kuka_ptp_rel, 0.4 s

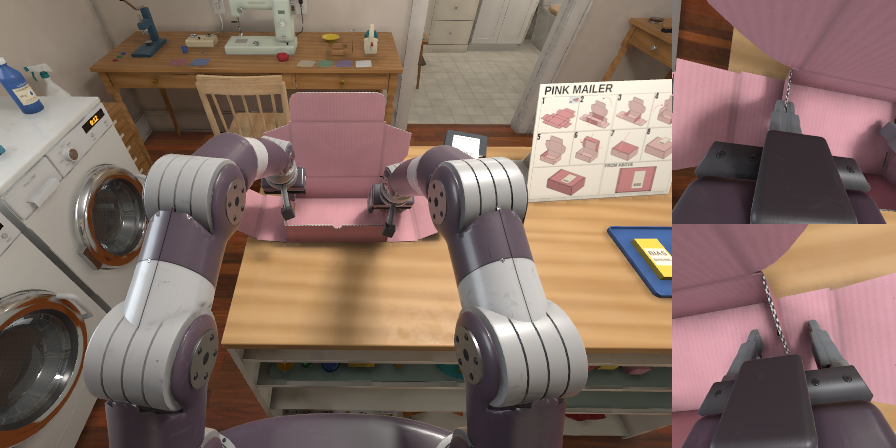R joints -7 36 18 78 -11 17 16, 641 -130 883, 53 1 -85, 1 -100 0, 68. L joints -9 34 16 72 -8 29 15, 645 116 923, 48 0 -88, 0 -100 1, 2. Torso joints 609. Base. Head 0 47. Camera 22 0 1484, 68 0 -73, 0 -100 0

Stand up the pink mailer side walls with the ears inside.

R: PTP_REL {A1 -1.03, A2 -0.07, A3 0.49, A4 -1.03, A5 -1.93, A6 0.70, A7 2.81}
R: GRIP(14.4)
L: GRIP(0.0)
